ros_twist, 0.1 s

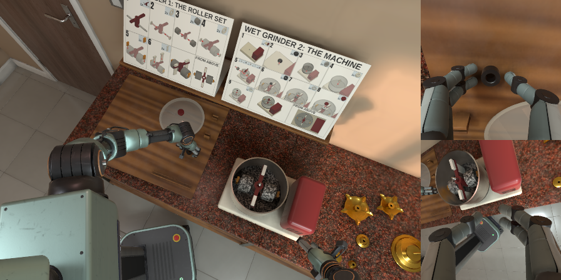R 650 -26 382, 3 44 -90, 68 -67 -31, 25, tips 0 -22 145, 12 20 147, -12 21 147. L 316 485 27, 0 0 -100, -85 52 0, 42, tips 0 30 146, 12 -29 147, -12 -29 147. Base. Camera 341 10 1300, 7 38 -92, 99 -17 0

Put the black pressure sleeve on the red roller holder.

right_twist: {linear: {x: 0.000, y: 0.000, z: 0.000}, angular: {x: 0.00, y: 0.00, z: 0.00}}
right_gripper: {position: 0.024}
right_thumb: {thumb_x: 0.000, thumb_y: 0.000, thumb_z: 0.000}
right_index: {index_x: 0.000, index_y: 0.000, index_z: 0.000}
right_middle: {middle_x: 0.000, middle_y: 0.000, middle_z: 0.000}
left_twist: {linear: {x: 0.000, y: 0.000, z: 0.000}, angular: {x: 0.00, y: 0.00, z: 0.00}}
left_gripper: {position: 0.031}
left_thumb: {thumb_x: 0.000, thumb_y: -0.030, thumb_z: 0.000}
left_index: {index_x: 0.000, index_y: 0.030, index_z: 0.000}
left_middle: {middle_x: 0.000, middle_y: 0.025, middle_z: 0.000}
cmd_vel: {linear: {x: 0.000, y: 0.000}, angular: {z: 0.00}}
